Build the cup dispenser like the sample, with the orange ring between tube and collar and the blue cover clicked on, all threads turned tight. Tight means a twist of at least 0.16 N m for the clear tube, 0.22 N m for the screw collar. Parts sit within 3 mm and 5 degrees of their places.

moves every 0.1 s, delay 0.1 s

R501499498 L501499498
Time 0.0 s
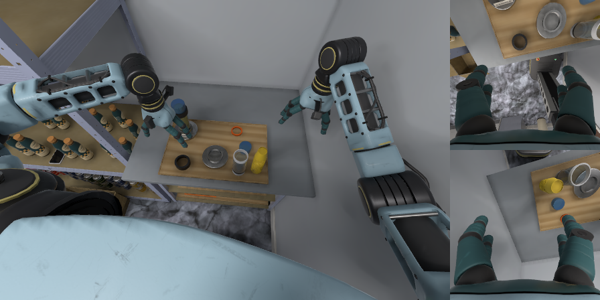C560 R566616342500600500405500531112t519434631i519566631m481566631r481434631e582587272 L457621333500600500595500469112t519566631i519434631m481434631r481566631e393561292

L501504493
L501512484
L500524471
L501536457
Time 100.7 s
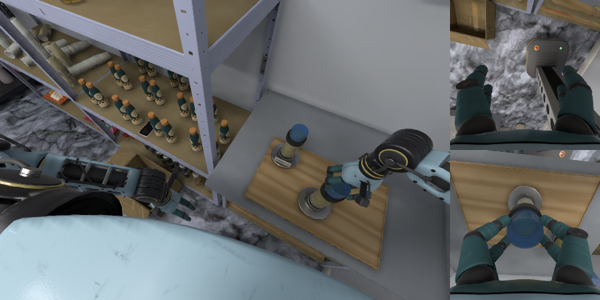C560 R589633293500600500409500542046t519469630i519532631m481532631r481469631e627566228 L458663285500600500595500469112t519566631i519434631m481434631r481566631e390572284

R501477498500499500500t499477501i500522500m500522500r500477500
R503468491500498500500t499481501i500520500m500519500r500481500
R506464482t499489501i500512500m500512500r500488500
R512465464t500498500
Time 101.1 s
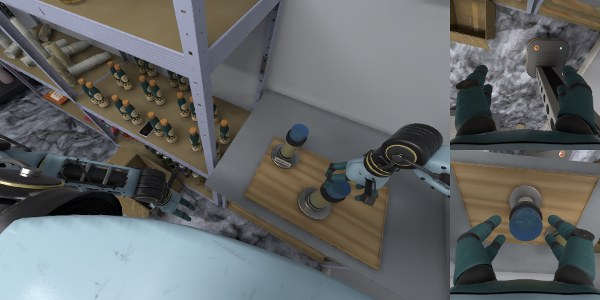C560 R590626292500600500409500542084t519450631i519550631m481550631r481451631e628562225 L458663285500600500595500469112t519566631i519434631m481434631r481566631e390572283

R517471447
R521479436
R522485433
R518492443
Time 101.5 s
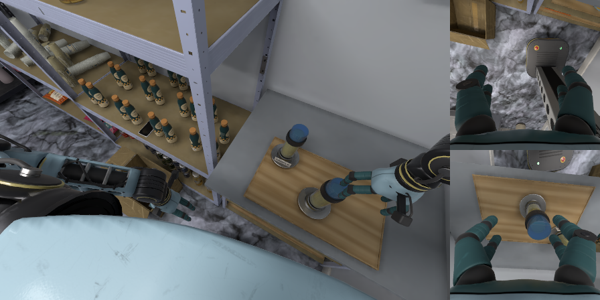C560 R596617277500600501409500541085t519450631i519551631m481551631r481449631e628552205 L458663285500600500595500469112t519566631i519434631m481434631r481566631e390572284

R513496456
R507499474
R504500487
hold
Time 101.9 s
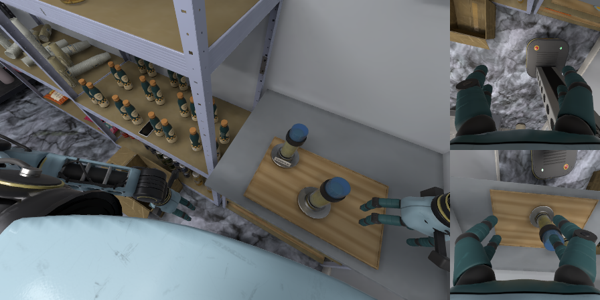C560 R600616264500600500409500541085t519450631i519551631m481551631r481449631e625545193 L458663286500600500595500469112t519566631i519434631m481434631r481566631e390572284

hold
hold
hold
hold
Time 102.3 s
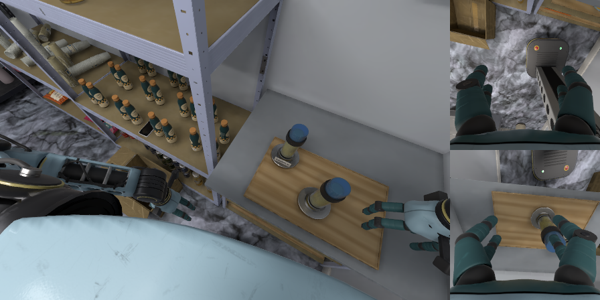C560 R600616263500600500409500541085t519450631i519551631m481551631r481449631e624545192 L458663286500600500595500469112t519566631i519434631m481434631r481566631e390572284

hold
hold
hold
hold
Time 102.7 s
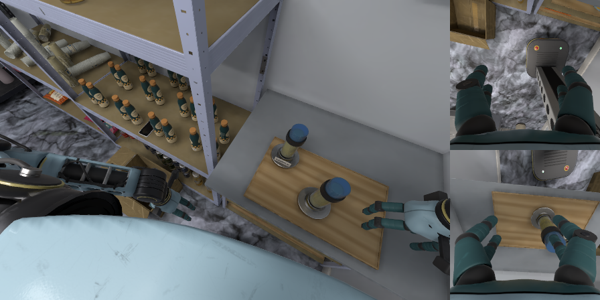C560 R600616263500600500409500541085t519450631i519551631m481551631r481449631e624545192 L458663286500600500595500469112t519566631i519434631m481434631r481566631e390572284

hold
hold
hold
hold
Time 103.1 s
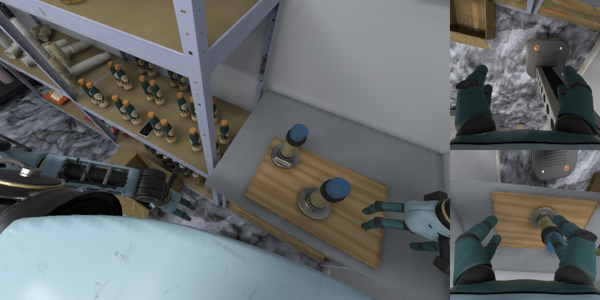C560 R600616263500600500409500541085t519450631i519551631m481551631r481449631e624545192 L458663286500600500595500469112t519566631i519434631m481434631r481566631e390572284

done
